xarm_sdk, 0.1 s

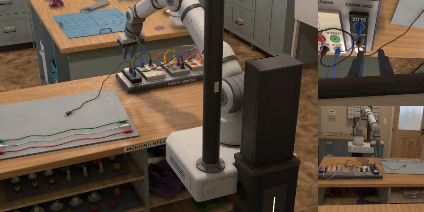R 790 141 165, 38 9 -92, -20 98 1, 26. Base. Camera -1238 728 937, 85 -30 -44, -35 -94 -2
arm.set_servo_cartesian([790.2, 140.6, 165.3, 179.5, 23.1, -168.4])
arm.set_gripper_position(202)
base.move(0.0, 0.0, 0.0)

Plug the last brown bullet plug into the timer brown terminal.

arm.set_servo_cartesian([761.8, 191.3, 173.7, 179.9, 10.7, -178.9])
